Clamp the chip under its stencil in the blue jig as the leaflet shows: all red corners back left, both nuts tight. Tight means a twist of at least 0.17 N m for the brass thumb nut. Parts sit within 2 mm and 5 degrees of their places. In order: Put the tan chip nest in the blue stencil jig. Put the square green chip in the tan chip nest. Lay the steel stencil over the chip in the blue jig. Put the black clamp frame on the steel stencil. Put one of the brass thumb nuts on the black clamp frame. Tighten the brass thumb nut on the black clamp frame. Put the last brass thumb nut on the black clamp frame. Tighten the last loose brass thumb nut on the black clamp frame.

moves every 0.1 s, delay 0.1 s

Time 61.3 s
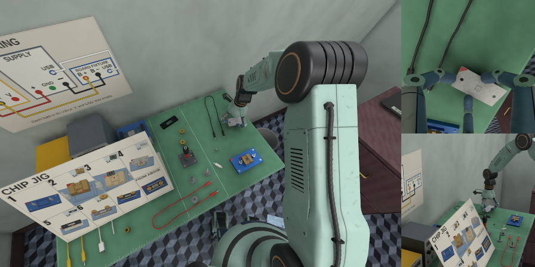C560 R542670366495600498598506521048t500468632i528517633m472516633e549545308

hold
hold
hold
R500490498
R500479493
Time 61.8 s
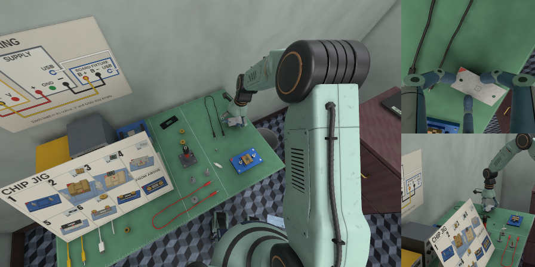C560 R542669366495600498598506521048t500468632i527516633m472516633e550545308

R502470483500498500500
R503467472500496500500
R505475460500494500500
R506486452499493500500
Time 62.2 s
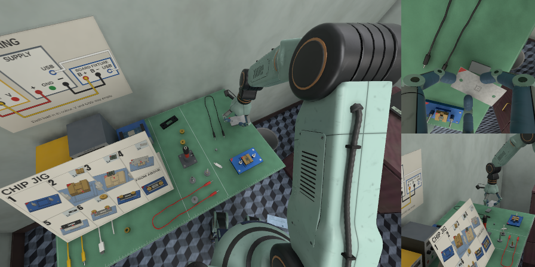C560 R542657359495600499597505524048t500468632i527516633m472516633e550533299

R506493448499493500500
R506497447499493500500
R506501446499493500500i501500500
R506506448499493500500
